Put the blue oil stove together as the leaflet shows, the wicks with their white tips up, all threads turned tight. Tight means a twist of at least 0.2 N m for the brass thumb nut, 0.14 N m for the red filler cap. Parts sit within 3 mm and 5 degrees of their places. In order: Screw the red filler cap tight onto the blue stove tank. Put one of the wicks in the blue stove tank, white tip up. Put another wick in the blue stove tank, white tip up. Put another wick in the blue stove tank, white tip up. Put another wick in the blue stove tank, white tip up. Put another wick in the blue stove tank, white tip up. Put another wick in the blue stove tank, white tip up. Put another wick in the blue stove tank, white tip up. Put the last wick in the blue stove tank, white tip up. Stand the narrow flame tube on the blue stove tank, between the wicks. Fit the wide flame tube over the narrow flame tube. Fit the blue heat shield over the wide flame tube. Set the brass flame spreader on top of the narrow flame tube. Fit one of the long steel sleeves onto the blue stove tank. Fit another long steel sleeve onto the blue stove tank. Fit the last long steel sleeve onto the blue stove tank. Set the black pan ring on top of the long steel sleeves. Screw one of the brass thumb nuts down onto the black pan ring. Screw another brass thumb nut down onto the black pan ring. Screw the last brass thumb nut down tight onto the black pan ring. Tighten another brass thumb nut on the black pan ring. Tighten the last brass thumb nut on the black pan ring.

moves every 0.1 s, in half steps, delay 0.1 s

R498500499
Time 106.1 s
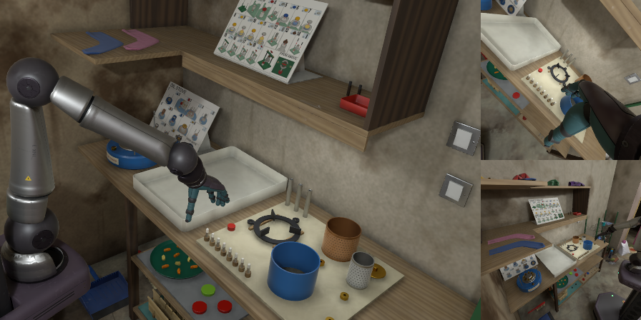C527 R489672500500600500557500583096t515488623i521606624m504606625r487607622l472604602e401577463

E510506
E534519
E561534
E576542
E568537
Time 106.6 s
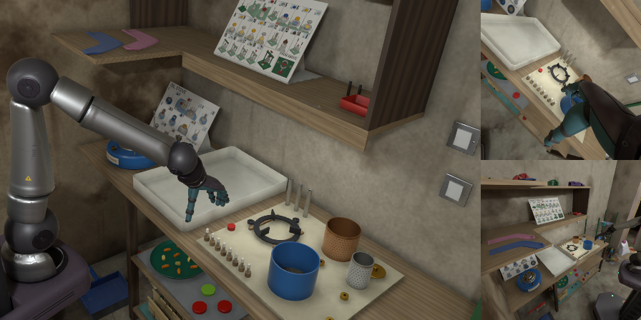C527 R489672500500600500557500583096t515488623i521606624m504606625r487607622l472604602e401577463

hold
hold
hold
hold
hold
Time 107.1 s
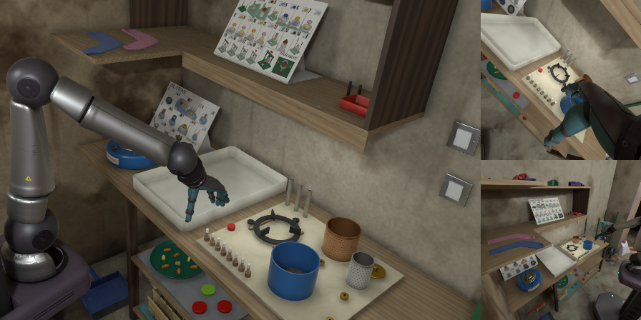C527 R489672500500600500557500583096t515488623i521606624m504606625r487607622l472604602e401577463

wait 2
B501501499
B505506497
B512513493
B520521488
B527529484
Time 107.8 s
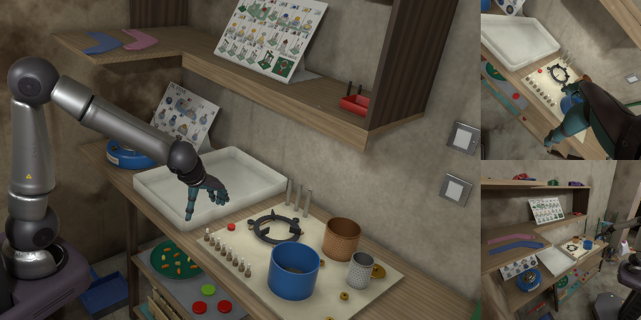C527 R488672502500600500558500582096t515488623i521606624m504606625r487607622l472604602e400577466

B533536481
B538540478
B542544475
B545547473
B547549472
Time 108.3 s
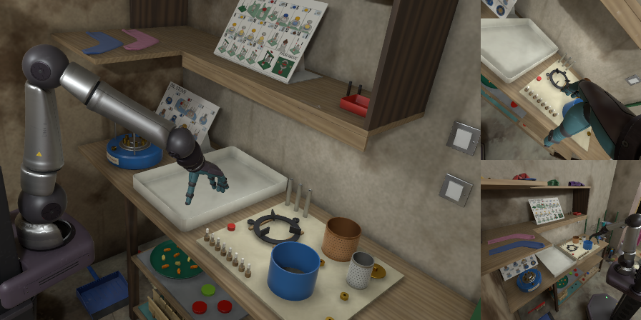C527 R487672522500600500564500577096t515488623i521606624m504606625r487607622l472604602e397577490

R500498500 B548550472
B547549472
B545547473
B542544475
B537540477
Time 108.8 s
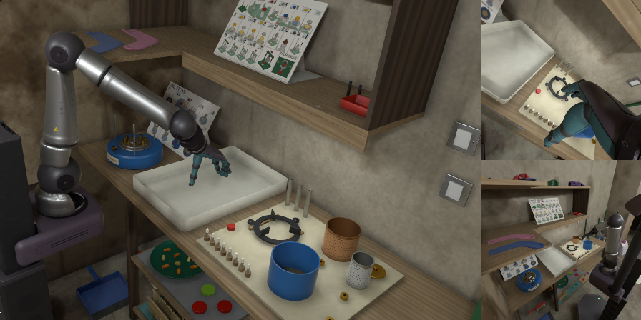C527 R489672547500600500572500570096t515488623i521606624m504606625r487607622l472604602e395577524

B532534480
B526528484
R500500494 B520521488
B513514493
B506506497
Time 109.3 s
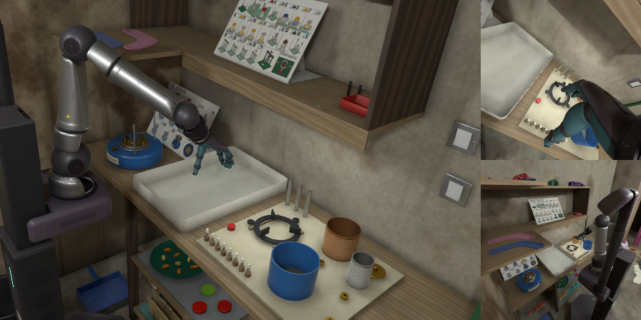C527 R491672561500600500576500565096t515488623i521606624m504606625r487607622l472604602e396577546

hold
hold
Rm500499500 B500500500
Ri498500500m500488501r500494501l500499500
Ri496500500m500457488r500467498l502482507
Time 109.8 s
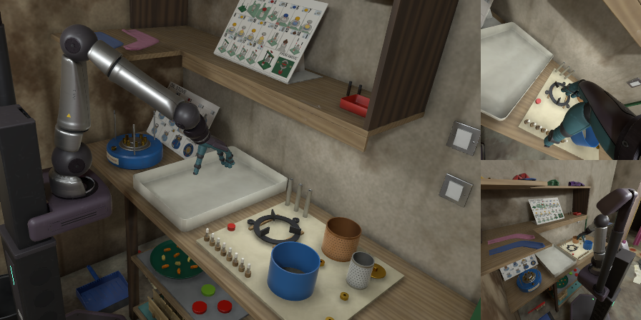C527 R491672561500600500576500565096t515488623i521606624m504605625r487606622l472604602e396577548

Ri495500500m502443464r502439474l505451500
Rm502458455r502446453l507438474
Ri498500500m502482467r504472453l505458452
Rl503486463
Rm500498493l500502483
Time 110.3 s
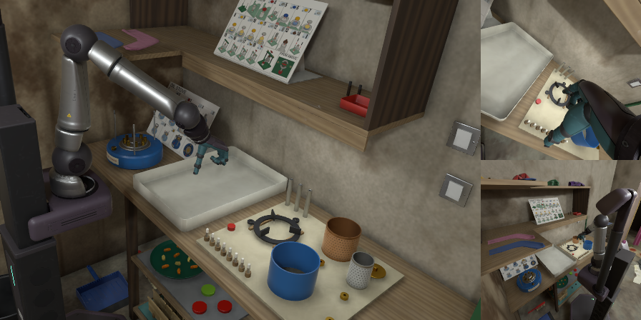C527 R491672562500600500576500565072t515488623i516605624m506544580r490540574l478537570e396577548

Rm500500496l500501496
Rm500500497r500500498l500501497
R503498503501500499500r500501496l501500498
R510496507503500494500r500501497
R519492512504500490500
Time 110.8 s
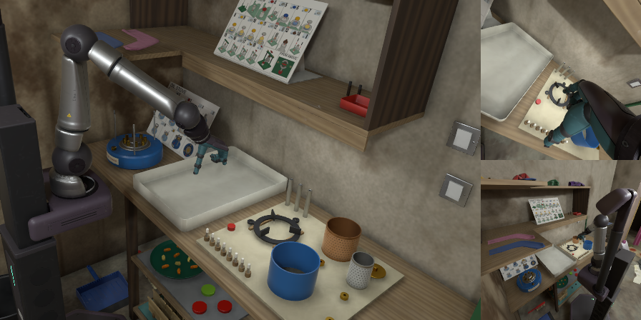C527 R491672562501600500576499565072t515488623i515606624m506543574r490540567l479539560e396577548

R528488517505500486500
R536484523506500481500
R546482526508500477500
R555478529509504473500
R561476529510506471500
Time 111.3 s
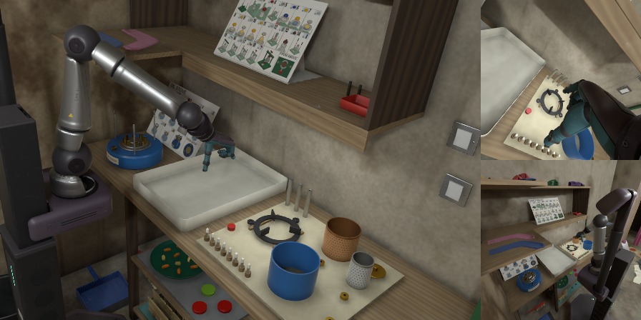C527 R499669567513599504575487565072t515488623i515606624m506543574r490540566l479539560e398577549

R563476526509508470500
R565476521506512470500
R567478516504516471500e521504501
R564482510503520473500
R561488502502524477500
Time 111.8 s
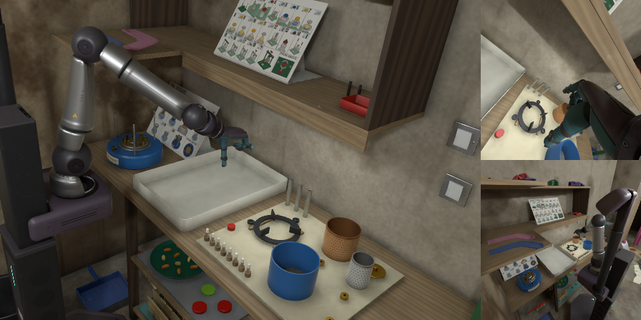C527 R514664572534594507575468558072t515488623i515606624m506543574r490540566l479539560e402578551

R554496495499526483500e527506503
R546506491498528490500e528506502
R538516488498528496500e528506499
R526526489497528503500e528508502
R515536489496526510500e527508500
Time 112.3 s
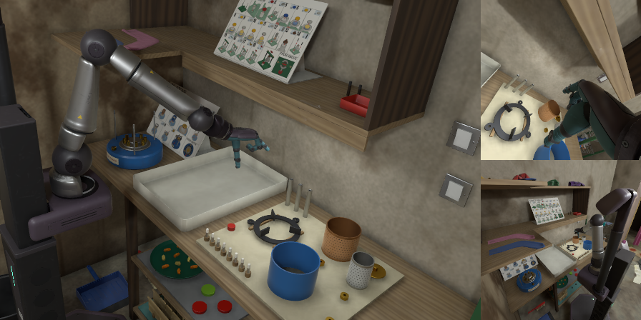C527 R526665571543590499582461542072t515488623i515606624m506543574r490540566l479539560e408579551

R503544494496522516500e527508500
R493550499499520521500
R485552505501516525500
R477554514501512528500e525508499
R471552520504508528500e524508498
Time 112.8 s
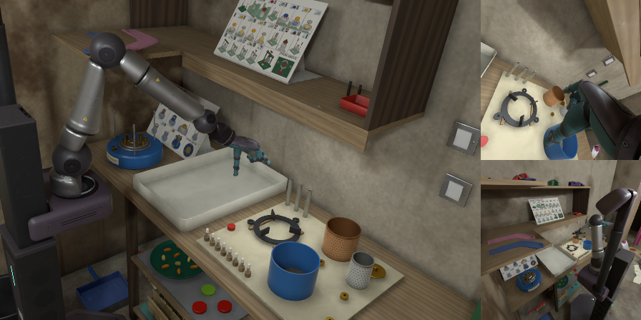C527 R525675570529595492592474529072t515488623i515606624m506543574r490540566l479539560e414581551

R467548527506504529500e521508501
R466544528507500528500e520508496
R466536528508498527500e517508496
R469530528509496522500e515506495
R473524527508496518500
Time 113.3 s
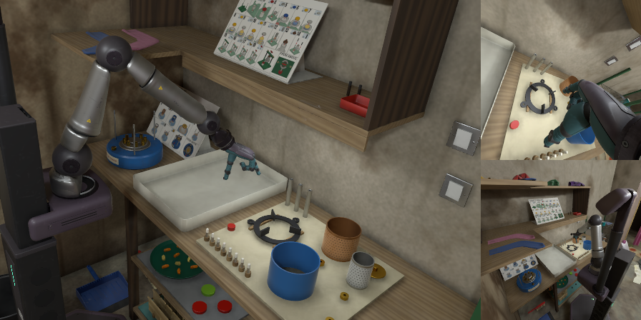C527 R518686576509600495596493527072t515488623i515606624m506543574r490540566l479539560e419583550

R480516522506498514500
R485510516505498510500
R489506509
R494502503503500503500
hold
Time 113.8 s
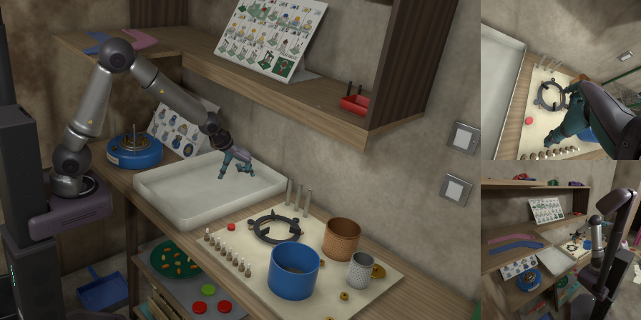C527 R514689580500600499596500529072t515488623i515606624m506543574r490540566l479539560e421584550

hold
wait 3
R497498497
hold
hold
hold
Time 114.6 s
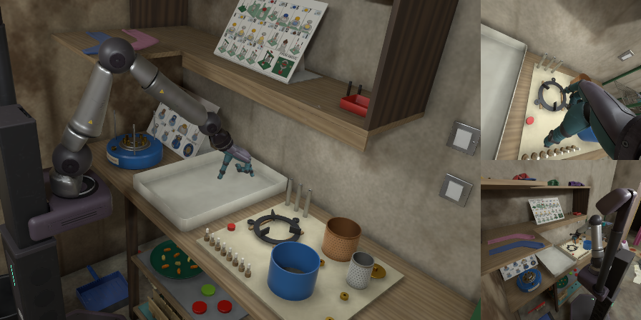C527 R514689580500600500596500528072t515488623i515606624m506543574r490540566l479539560e421583549

hold
R499502499
R499512499e499516504
R499528499e499530504
R497544500e500546503
R497556500e504552501
R499562499e507556501
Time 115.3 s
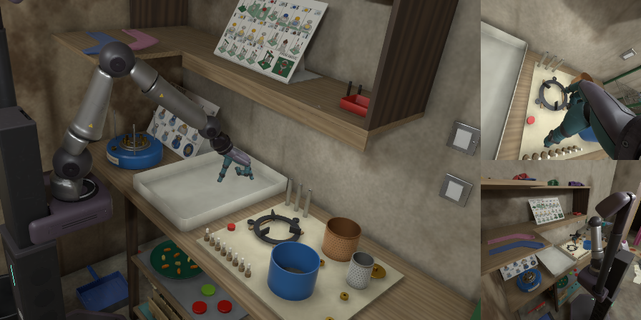C527 R514693580500600500596500529072t515488623i515606624m506543574r490540566l479539560e421588550

R499560499e504556501
R499554499e501554501
R499550499e500552500
R499550499e500552500
R499550499e500552500
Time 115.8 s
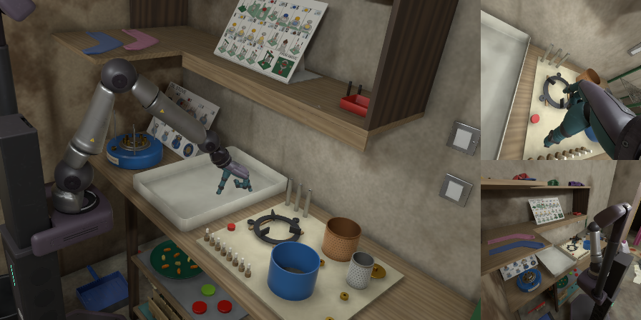C527 R514706580500600500596500529072t515488623i515606624m506543574r490540566l479539560e422599550

R499550499e500552500
R499550499e500552500
R499550499e500552500
R499550499e500552500
R499548499e499552501
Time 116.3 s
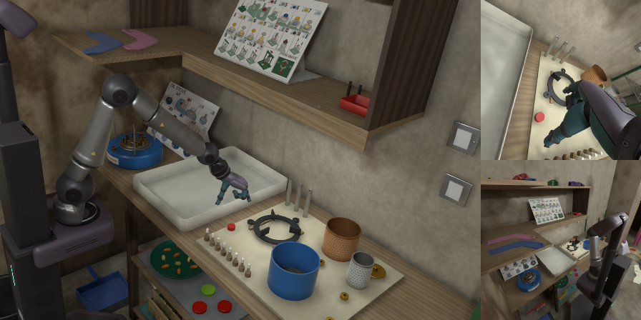C527 R514717580500600500596500529072t515488623i515606624m506543574r490540566l479539560e422610550

R499544499e497550500
R499536499e493548499
R499522499e493532499
hold
hold
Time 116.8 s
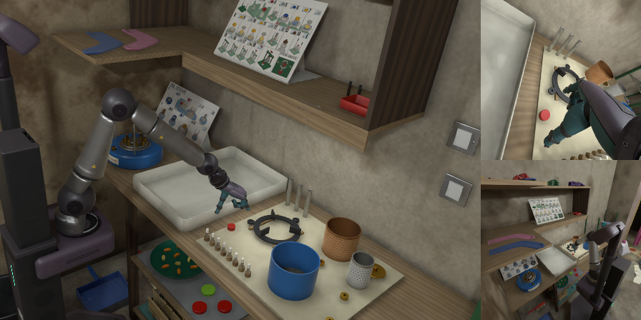C527 R513726580500600500596500529072t515488623i515606624m506543574r490540566l479539560e421621550

hold
R499508499t500502501i500498501
R499514499t500512502i500489502
R499520499t500512501i500488501
R500522500t500512501i500490500
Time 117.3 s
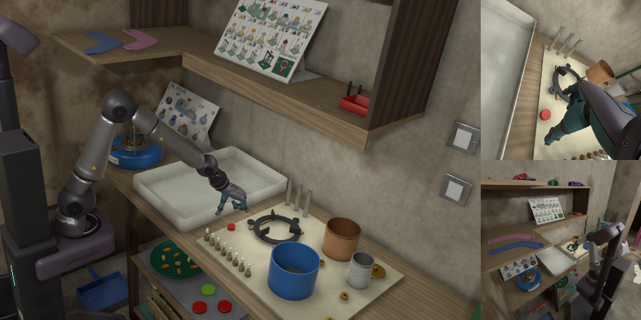C527 R513728580500600500596500529062t515494624i515597626m506543574r490540566l479539560e421621550

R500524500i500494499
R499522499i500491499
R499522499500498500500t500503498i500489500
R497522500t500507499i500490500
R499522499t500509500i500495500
